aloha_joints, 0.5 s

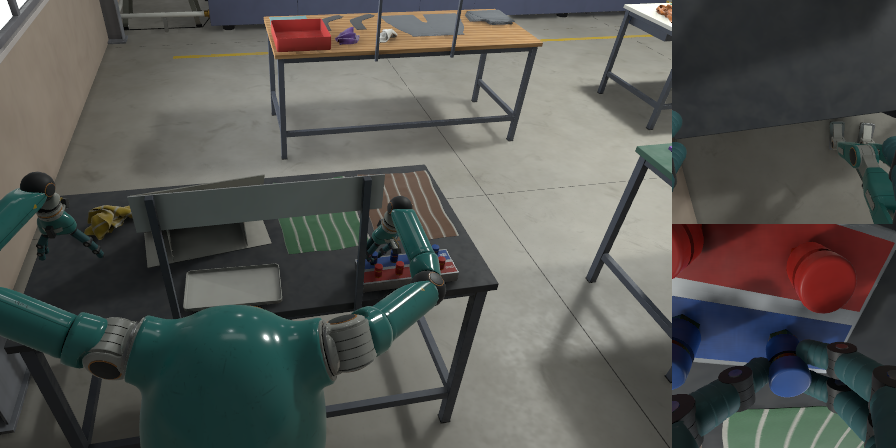R joints 63 56 -34 65 79 -86 -103, 595 -353 74, 17 23 -96, -47 87 13, 15, tips 0 -16 144, 12 16 146, -12 16 146. L joints 12 111 9 100 -69 91 -74, 372 486 266, 13 0 -99, 0 -100 0, 126, tips 0 75 145, 12 -74 147, -12 -74 147. Torso joints 480. Base. Camera -686 -185 1214, 78 -2 -62, -1 -100 3
[0.214, 1.930, 0.165, 1.741, -1.212, 1.593, -1.286, 1.00, 0.000, 0.075, 0.145, 0.012, -0.074, 0.147, -0.012, -0.074, 0.147, 1.091, 0.982, -0.600, 1.134, 1.383, -1.507, -1.800, 0.12, 0.000, -0.016, 0.144, 0.012, 0.016, 0.146, -0.012, 0.016, 0.146, 0.480, 0.000, 0.000, 0.000]

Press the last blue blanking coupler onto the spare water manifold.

[0.210, 1.949, 0.161, 1.737, -1.197, 1.579, -1.291, 1.00, 0.000, 0.075, 0.145, 0.012, -0.074, 0.147, -0.012, -0.074, 0.147, 1.083, 0.972, -0.604, 1.119, 1.376, -1.490, -1.811, 0.00, 0.000, 0.009, 0.131, 0.012, -0.005, 0.137, -0.012, -0.005, 0.138, 0.479, 0.000, 0.000, 0.000]
